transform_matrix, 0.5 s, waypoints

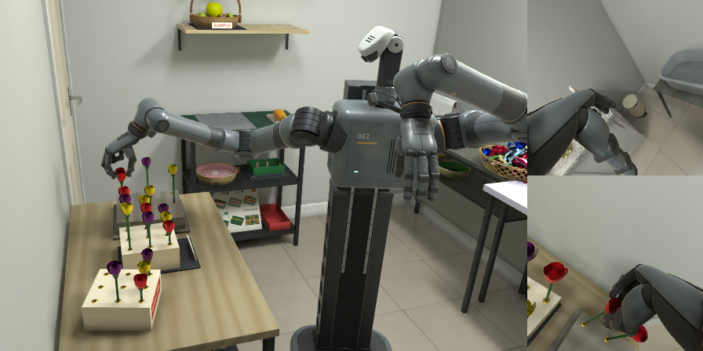R 47 -807 223, 1 -1 -100, 28 -96 1, 29, tips 17 22 124, 25 68 125, 6 68 124, -13 40 59. L 526 -53 431, 0 0 -100, -100 0 0, 96, tips 17 13 122, 29 -106 123, 6 -107 125, -18 -107 121. Base. Camera 1461 -362 828, -92 1 -39, -1 100 4
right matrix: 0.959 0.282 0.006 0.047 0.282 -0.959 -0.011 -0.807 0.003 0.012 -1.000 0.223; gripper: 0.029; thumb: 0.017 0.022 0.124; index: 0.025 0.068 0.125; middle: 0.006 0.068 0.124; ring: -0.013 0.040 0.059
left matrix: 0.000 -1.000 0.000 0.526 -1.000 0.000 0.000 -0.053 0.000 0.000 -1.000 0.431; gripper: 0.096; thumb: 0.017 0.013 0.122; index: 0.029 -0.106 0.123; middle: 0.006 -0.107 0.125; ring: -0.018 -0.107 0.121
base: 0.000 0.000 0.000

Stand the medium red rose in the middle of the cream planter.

right matrix: 0.959 0.283 0.003 0.126 0.283 -0.959 -0.002 -0.807 0.003 0.003 -1.000 0.264; gripper: 0.014; thumb: 0.017 0.031 0.122; index: 0.025 0.064 0.124; middle: 0.006 0.063 0.123; ring: -0.013 0.042 0.056
left matrix: 0.000 -1.000 0.000 0.526 -1.000 0.000 0.000 -0.053 0.000 0.000 -1.000 0.430
base: 0.000 0.000 0.001
